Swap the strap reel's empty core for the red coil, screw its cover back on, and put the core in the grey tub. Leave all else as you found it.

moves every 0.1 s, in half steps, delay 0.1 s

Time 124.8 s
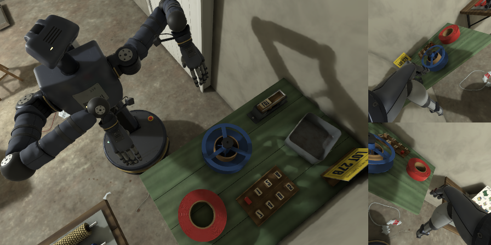C565 R433704319500600500550500413096t515488623i521606624m504606625r487607622l472604602e356661291 L495691394500600500450500587096t515512623i521394624m504394625r487393622l472396602e470678485

hold
B500500503
B500500511
B500500523
L500500503 B500500534
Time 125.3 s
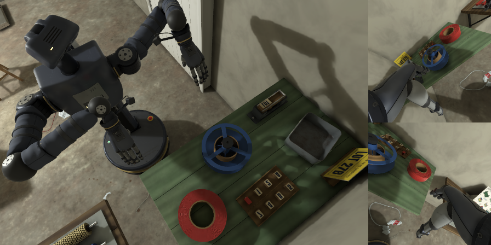C565 R436704321500600500553500415096t515488623i521606624m504606625r487607622l472604602e360661291 L495691398500600500447500585096t515512623i521394624m504394625r487393622l472396602e467678489

B500500544
L500500503 B500500553
R501500501 B500500561
L500500503 B500500567
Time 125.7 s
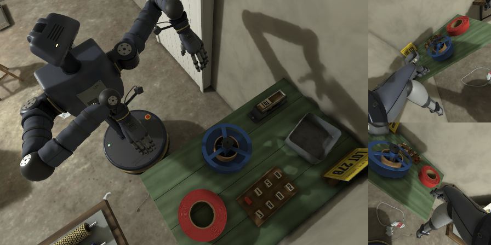C565 R449705333500600500565500424096t515488623i521606624m504606625r487607622l472604602e378661292 L495691419500600500435500576096t515512623i521394624m504394625r487393622l472396602e453678504

B500500572
B500500576
R499498501 B500500578
B500500578
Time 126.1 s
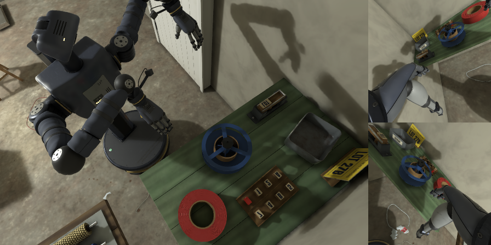C565 R463704354500600500581500441096t515488623i521606624m504606625r487607622l472604602e403661298 L489691448500600500419500559096t515512623i521394624m504394625r487393622l472396602e428678521

B500500576
B500500573
B500500568
B500500562
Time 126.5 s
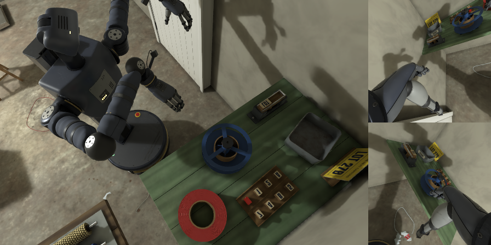C565 R472704377500600500592500461096t515488623i521606624m504606625r487607622l472604602e427661309 L476691475500600500408500539096t515512623i521394624m504394625r487393622l472396602e401678532

B500500555
B500500546
L500498497 B500500536
R500500497 B500500526
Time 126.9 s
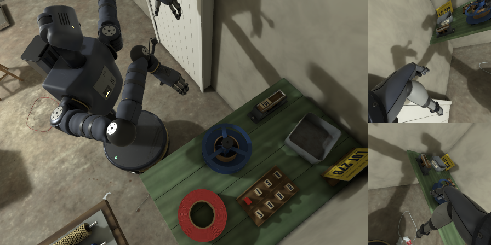C565 R475704393500600500597500475096t515488623i521606624m504606625r487607622l472604602e440661319 L465691490500600500403500525096t515512623i521394624m504394625r487393622l472396602e382678536

B500500515
R499500496 L502500496 B502500502
B510500489
B522499475
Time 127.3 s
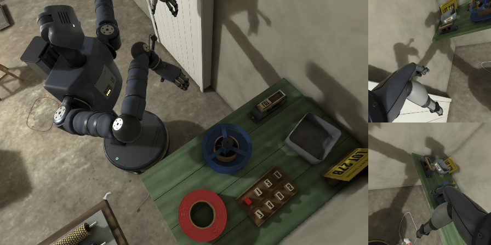C565 R476704394500600500597500476096t515488623i521606624m504606625r487607622l472604602e443661319 L464690491500600500403500524096t515512623i521394624m504394625r487393622l472396602e382678536

R509504495 B535499461
L513504494 B546498451
L510502494 B554497442
B559497436
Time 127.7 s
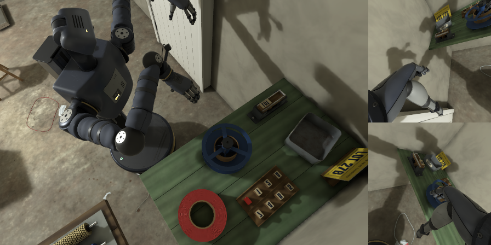C565 R492704372500600500593500462096t515488623i521606624m504606625r487607622l472604602e447661303 L495691470500600500407500538096t515512623i521394624m504394625r487393622l472396602e419678527

R499500496 B561496435
B561496435
B557497439
B550497448
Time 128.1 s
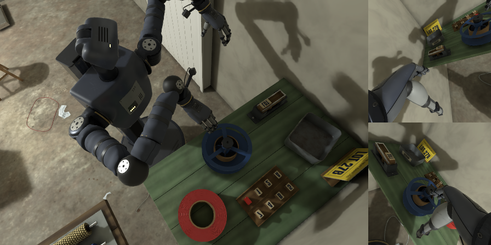C565 R508705339500600500583500445096t515488623i521606624m504606625r487607622l472604602e451661280 L531691434500600500417500555096t515512623i521394624m504394625r487393622l472396602e467678505

B541498456
B530499469
R494496505 B518499483
L494498508
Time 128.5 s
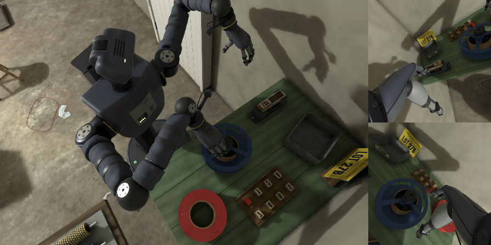C565 R514705320500600501577501436096t515488623i521606624m504606625r487607622l472604602e451661268 L546691412500600500423499563096t515512623i521394624m504394625r487393622l472396602e490678490

R497496508
hold
hold
hold
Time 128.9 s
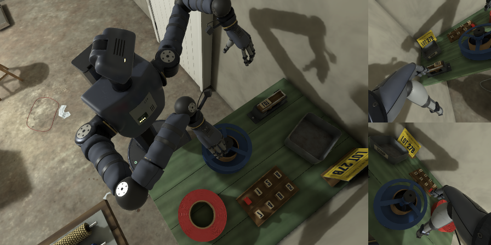C565 R514704322500600500577500437096t515488623i521606624m504606625r487607622l472604602e451661269 L545691414500600500423500563096t515512623i521394624m504394625r487393622l472396602e490678490

hold
L499500501
hold
hold
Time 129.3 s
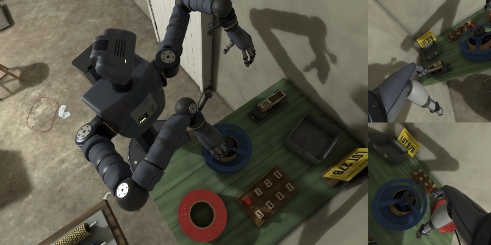C565 R514704321500600500577500436096t515488623i521606624m504606625r487607622l472604602e451661269 L545691414500600500423500563096t515512623i521394624m504394625r487393622l472396602e490678490

hold
hold
Li501500500r500505501
Lm501500500r500528499l501515506
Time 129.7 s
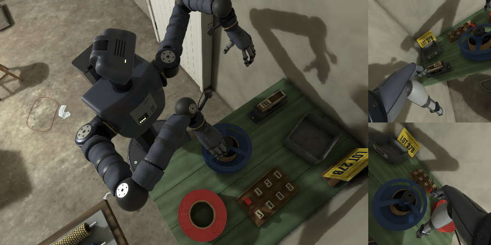C565 R514704321500600500577500436096t515488623i521606624m504606625r487607622l472604602e451661269 L545691413500600500423500563096t515512623i521394624m504394625r487394622l472396602e490678490

Li502500500m502500500r501560478l505546502
Lr502559452l507563477
Lr504534448l506547454
Lr502508467l504519458
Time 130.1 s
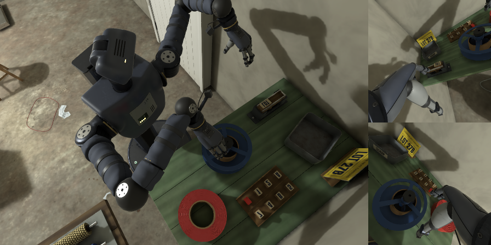C565 R514704321500600500577500436096t515488623i521606624m504606625r487607622l472604602e451661269 L545691413500600500423500563096t515512623i523394624m506394625r490460579l478461582e490678490

Ll500500480
Lr500499497l501500496
Ll501500498
Ri501500500r500495501 Lr500500499
Rm501500500r500472499l501485506
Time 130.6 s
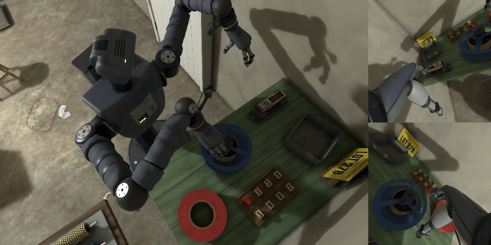C565 R514704321500600500577500436096t515488623i521606624m504606625r487606622l472604602e451661269 L545691413500600500423500563096t515512623i523394624m506394625r490460566l479462561e490678490

Ri502500500m502500500r501440477l505454502
Rr502442452l507437477 Ll500499499
Rr505467448l506453454
Rr503492468l504482458
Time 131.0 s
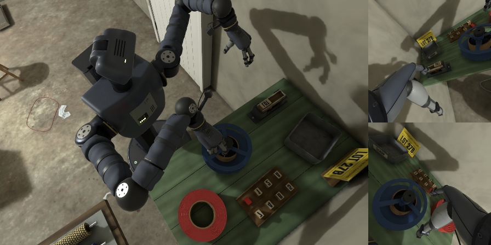C565 R514704321500600500577500436096t515488623i523606624m506606625r490540578l478539582e451661269 L545691413500600500423500563096t515512623i523394624m506394625r490460566l479461560e490678490

Rr500499492l500499479
Rr500500498l501500496
R496502493500498500500r499500498l501500497
R485504474500492500500
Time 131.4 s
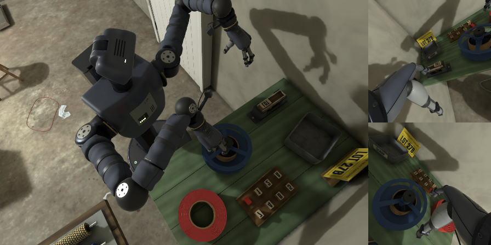C565 R514705321500600500578500437096t515488623i523606624m506606625r490540568l479538562e450661268 L545691414500600500423500563096t515512623i523394624m506394625r490460566l479461560e490678490

R470508449500486500500l500501498
R455512422500480500500
R445514405500474500500
R441514400500472500500
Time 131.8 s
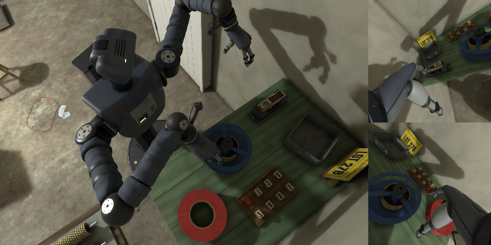C565 R505707305500600500586500449096t515488623i523606624m506606625r490540567l479539560e434666254 L545691413500600500423500563096t515512623i523394624m506394625r490460566l479461560e490678490

R441516400500472500500
R445516405500472500500
R451514415500476500500
R464510436500482500500
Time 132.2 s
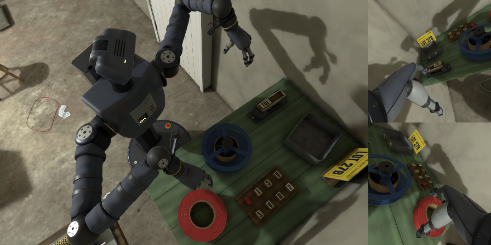C565 R493710284500600500595499467096t515488623i523606624m506606625r490540567l479539560e406677243 L545691413500600500423500563096t515512623i523394624m506394625r490460566l479461560e490678490

R477506459500488500500
R490502482
hold
R501500501
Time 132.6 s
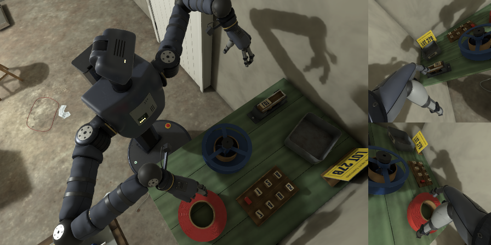C565 R490711279501600500596499473096t515488623i523606624m506606625r490540567l479539560e399679242 L545691413500600500423500563096t515512623i523394624m506394625r490460566l479461560e490678490

hold
hold
L500502494499502501500
L505504485496504501500e517512498
L511508474491506502500e530520495
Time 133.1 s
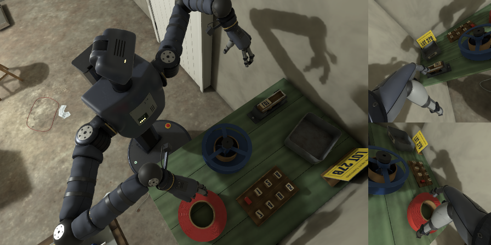C565 R490711279501600500596499472096t515488623i523606624m506606625r490540567l479539560e399679242 L545691412499600499423500564096t515512623i523394624m506394625r490460566l479461560e491679490

L515512460488510505500e542520490
L516514446487514506500e555524483
L514514431486516505500e568530474
L513514419484520506500e576530468
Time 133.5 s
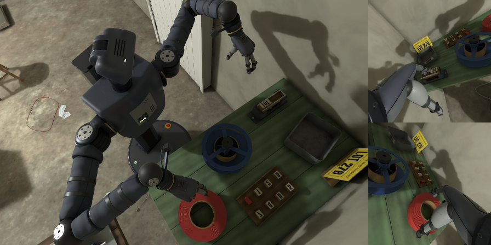C565 R490711279501600500596499472096t515488623i523606624m506606625r490540567l479539560e399679242 L548694402495599490429503571096t515512623i523394624m506394625r490460566l479461560e503685486

L510512406485522508500e580522461
L502510394487524506500e586512450
L494508385490526504500
L484504380493528501500
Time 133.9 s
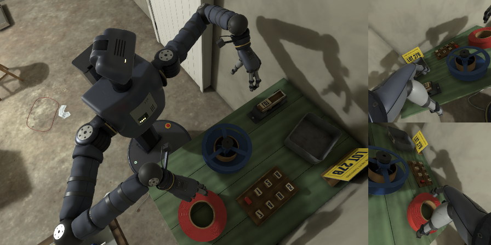C565 R490711279500600500596499472096t515488623i523606624m506606625r490540567l479539560e399679242 L549696380488598482442508581096t515512623i523394624m506394625r490460566l479461560e522688475

Re501500501 L476504380497526500500e580484421
L469504383500526497500e569468418
L462502392503524495500e559456413
L459506400506522492500e549454416
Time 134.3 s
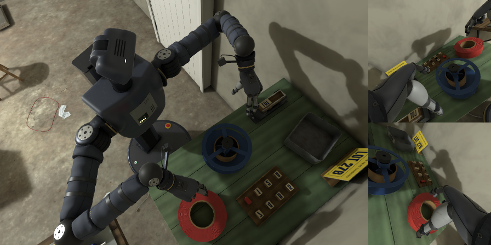C565 R490711279500600500596500472096t515488623i523606624m506606625r490540567l479539560e399679242 L544697354485598484460509591096t515512623i523394624m506394625r490460566l479461560e538682456

L460506410508520491500e537448419
L462508424509518489500e524442425
L467510436508514488500e514444434
L472510447508510488500e506448441
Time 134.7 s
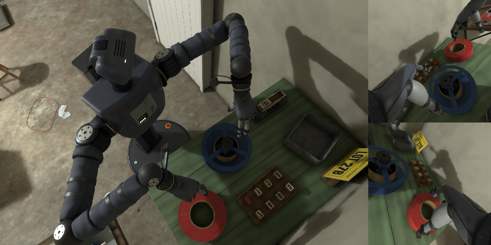C565 R490711279500600500596500472096t515488623i523606624m506606625r490540567l479539560e399679242 L535699336490599493475504597096t515512623i523394624m506394625r490460566l479461560e544670439

L477508459508508488500e503456449
L483506469506506489500e499464460
L487506479505504493500e497472473
L492504488502504496500e497482484
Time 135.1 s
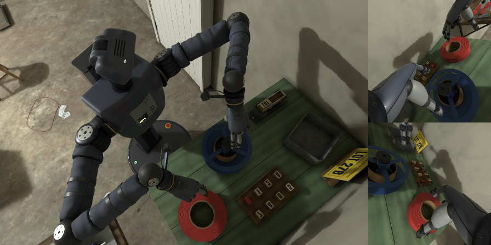C565 R490711279500600500596499472096t515488623i523606624m506606625r490540567l479539560e399679242 L531701327498600499481500598096t515512623i523394624m506394625r490460566l479461560e544661429

L496502496500502497500e499494493
L500500500
hold
hold
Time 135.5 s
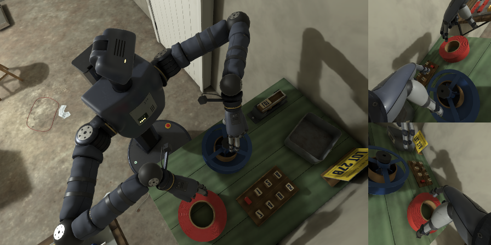C565 R490711279500600500596500472096t515488623i523606624m506606625r490540567l479539560e399679242 L531701326500600500482500598096t515512623i523394624m506394625r490460566l479461560e544660429

L500518500
L500538503
L500542503
L500534500
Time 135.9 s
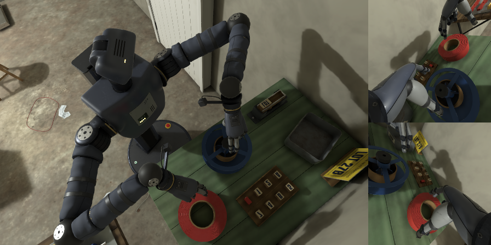C565 R490711279500600500596500472096t515488623i523606624m506606625r490540567l479539560e399679242 L531707326500600500482500598096t515512623i523394624m506394625r490460566l479461560e545663429

L500528500
L500524500
L500514500
hold
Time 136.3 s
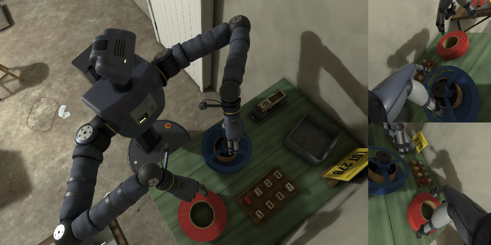C565 R490711279500600500596499472096t515488623i523606624m506606625r490540567l479539560e399679242 L531713326500600500482500598096t515512623i523394624m506394625r490460566l479461560e546665429

hold
hold
L500516500t500492501i500511501m500508500
L500532500t500488501i500515501m500512500e501504499
L500538503t500488501i501513500m500512500
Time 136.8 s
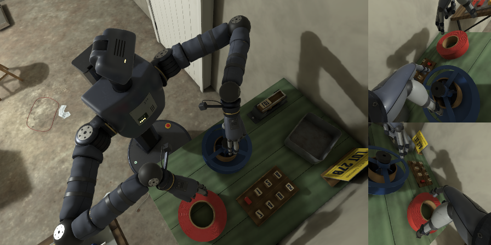C565 R490711279501600500596499472096t515488623i523606624m506606625r490540567l479539560e399679242 L531715326500600500482500598093t515508624i523401626m506398625r490460566l479461560e546666429

L500534503t500488500i501511500m500512500
L500530503t500487500i500512500m500512500
L500522500t500487500i500513500m500512500
L500510500t500488500i500512500m500512500
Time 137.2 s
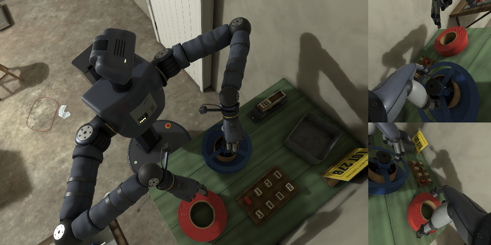C565 R490711279500600500596499472096t515488623i523606624m506606625r490540567l479539560e399679242 L531722327500600500482500598061t515492624i524418625m506414625r490460566l479461560e547668429

Lt500489500i500512500m500512500
Lt500490500i500499500m500512500
Lt500491500m501500500
Lt501494499i499506499m500504499l500500499
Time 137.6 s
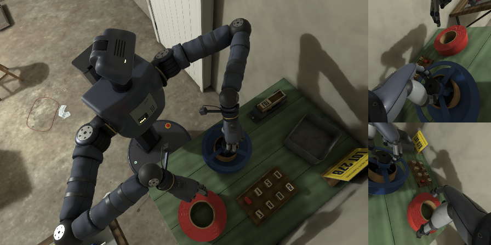C565 R490711279500600500596500472096t515488623i523606624m506606625r490540567l479539560e399679242 L531723326500600500482500598043t515482625i524423626m506424626r490460566l479461560e547668429

Lt502478494i499516497m500513495r500500498l500500497
Lt504465487i498524494m499523492r500500497
Lt504461485i497525494m499524491r500500497l501500497
L499500501501494501500t504459484i497525493m499524491r500500497l501499497
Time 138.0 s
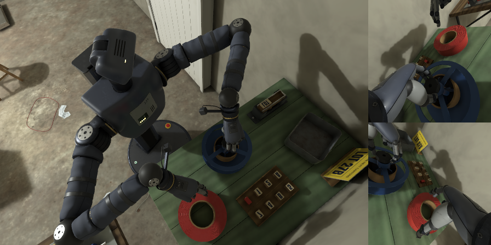C565 R490711279500600500596500472096t515488623i523606624m506606625r490540567l479539560e399679242 L531723327500600500482500598040t515480624i524425625m506425625r490460564l479461557e547668429

L500500503501464501500r500500497
L500500503500434500500r500500497l500500498e503496468
L500502503501416499500r500500497l500500498
L500502503500406500500
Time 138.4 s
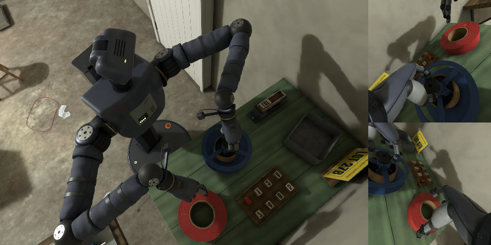C565 R490711279500600500596500472096t515488623i523606624m506606625r490540567l479539560e399679242 L531723327499600500451500587040t515479624i524424625m506425625r490460560l479460554e548667422

L500500503500404500500r500499497l500499498e494462412
L500500503501404499500
L500502503501418499500e480462411
L500500503501438499500r499499499l500499499
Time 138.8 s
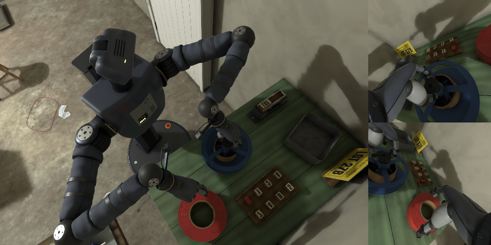C565 R490711279500600500596500472096t515488623i523606624m506606625r490540567l479539560e399679242 L531723327500600500406500535040t516479624i524425625m506425625r490459557l479459552e545659404

L501500504501458499500
L500502503500474500500
L500500503500484500500m500523492r500498499
L500500503501490501500e494492490
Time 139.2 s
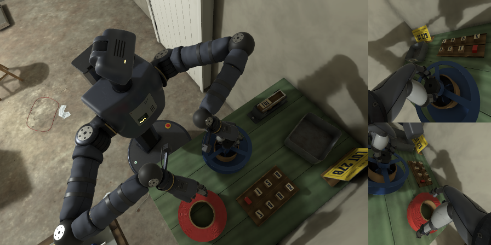C565 R490711279500600500596500472096t515488623i523606624m506606625r490540567l479539560e399679242 L531723327500600499400500507040t516480624i524425625m506425625r490459557l478458551e544657397

L500502503501494501500
hold
hold
L504500504t502463487i498522495m499521493
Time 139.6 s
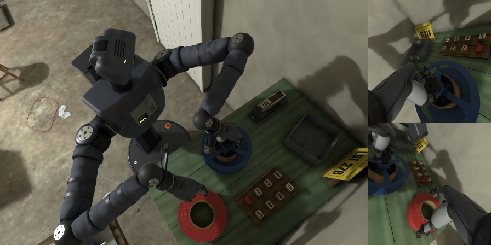C565 R490711279500600500596500472096t515488623i523606624m506606625r490540567l479539560e399679242 L531723327500600500400500503040t516480624i524425625m507425625r490457556l478458551e543656397

L510498505t501482496i499510499m499510498
L514498504t500499500i500499500m500499500
L520498498499502499500t499500500i499497500m500497500
L528498478499516499500t500500499i500495500m500495500
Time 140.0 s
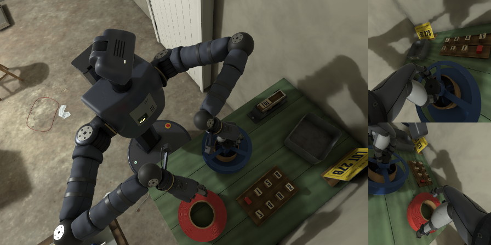C565 R489711279501600500596499472096t515488623i523606624m506606625r490540567l479539560e399679242 L532723327499600500400499503044t516485625i524426625m507426625r490457556l478458551e543657398

L537498457500530500500t500498499i500494500m500494500
L549498459500536500500t502500499i500490500m500491500r500501502l500501502
L556498479499538499500t499494500i500494500m500494500r500502506l500501503
L550498511499538499500t494491500i500498500m500497500r500501505l501503504
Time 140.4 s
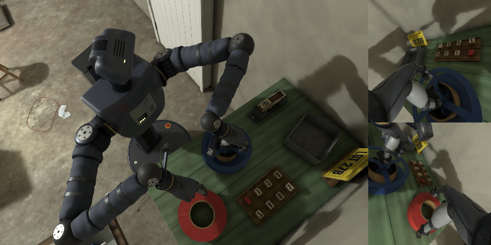C565 R489711279501600500596499472096t515488623i523606624m506606625r490540567l479539560e399679242 L539722319499600500403499524065t522497624i524417625m507417625r490458557l478459552e545660401

L533500537499540499500t491491500m499500500r500501503l501501505e510512577
L504502550500540500500t484495500r500500502l500500503
L473502548500542500500t483506501r500500502l500500503
L446502521500542500500t488513501r500500502
